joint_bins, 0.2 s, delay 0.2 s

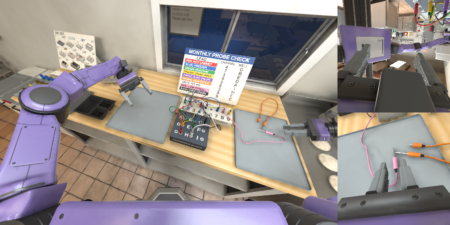R joints 108 79 35 42 29 -115 99, 424 -611 73, 32 75 -57, 92 -40 0, 27. L joints 105 23 51 50 65 -150 117, 511 129 220, -72 -61 -33, 60 -79 14, 94. Torso joints 824. Base. Head 0 52. Camera 126 -1 594, 62 0 -78, 0 -100 0

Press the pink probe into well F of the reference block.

116 123 126 128 137 135 116 73 129 128 128 129 127 129 127 255 128 128 128 128 128 128
